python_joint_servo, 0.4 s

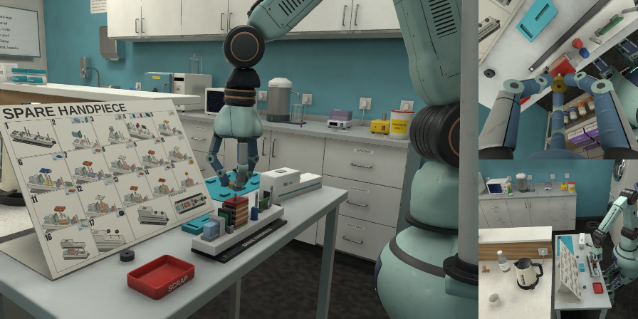R joints -33 7 121 -7 44 -160, 319 208 125, 2 0 -100, -95 -31 -2, 20, tips 0 -17 146, 16 9 146, -17 9 146. Torso joints 278. Base. Camera -75 800 327, 53 -82 -22, -83 -55 4
arm.servo_j([-0.579, 0.128, 2.116, -0.121, 0.770, -2.799])
arm.gripper.move(0.020)
arm.move_thumb(0.000, -0.017, 0.146)
arm.move_index(0.016, 0.009, 0.146)
arm.move_middle(-0.017, 0.009, 0.146)
torso.move(0.278)
base.move(0.000, 0.000, 0.000)

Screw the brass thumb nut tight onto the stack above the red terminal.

arm.servo_j([-0.569, 0.141, 2.121, -0.104, 0.753, -2.820])
arm.gripper.move(0.005)
arm.move_thumb(0.000, -0.011, 0.143)
arm.move_index(0.008, 0.004, 0.142)
arm.move_middle(-0.009, 0.005, 0.143)
